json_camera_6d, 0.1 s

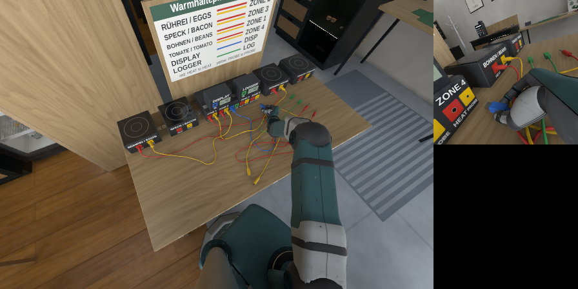R 284 -220 986, -46 -41 79, 84 -47 25, 4, tips 16 34 124, 17 61 125, 7 45 63. Base. Head 47 62. Camera 1579, 0 -47 -88
{"arm": {"position": [0.284, -0.220, 0.986], "rotation": [-0.269, -0.781, -0.564, 0.844, -0.474, 0.253], "gripper": 0.004, "thumb": [0.016, 0.034, 0.124], "index": [0.017, 0.061, 0.125], "middle": [0.007, 0.045, 0.063]}, "base": [0.000, 0.000, 0.000], "head": [0.816, 1.083]}

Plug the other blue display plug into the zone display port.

{"arm": {"position": [0.284, -0.220, 0.987], "rotation": [-0.269, -0.781, -0.564, 0.843, -0.474, 0.254], "gripper": 0.000, "thumb": [0.017, 0.051, 0.117], "index": [0.019, 0.043, 0.118], "middle": [0.007, 0.045, 0.063]}, "base": [0.000, 0.000, 0.000], "head": [0.815, 1.083]}
